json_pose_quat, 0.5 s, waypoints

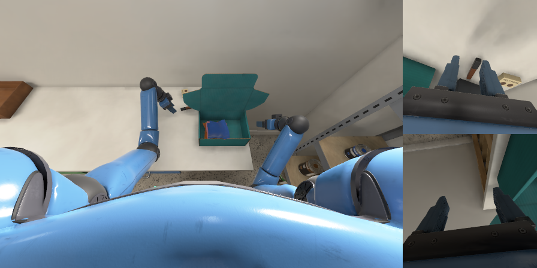R 482 -357 120, 54 5 -84, -9 100 0, 80. L 615 179 82, 14 -32 -94, 92 39 0, 38. Base. Head 0 63. Camera 93 0 752, 46 0 -89, 0 -100 0
{"right": {"position": [0.482, -0.357, 0.120], "rotation": [0.285, -0.042, 0.958, 0.014], "gripper": 0.080}, "left": {"position": [0.615, 0.179, 0.082], "rotation": [0.147, 0.542, 0.822, -0.097], "gripper": 0.038}, "base": [0.000, 0.000, 0.000], "head": [0.000, 1.098]}

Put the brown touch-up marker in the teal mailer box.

{"right": {"position": [0.482, -0.358, 0.120]}, "left": {"position": [0.669, 0.111, 0.044], "rotation": [0.140, 0.586, 0.792, -0.101]}}
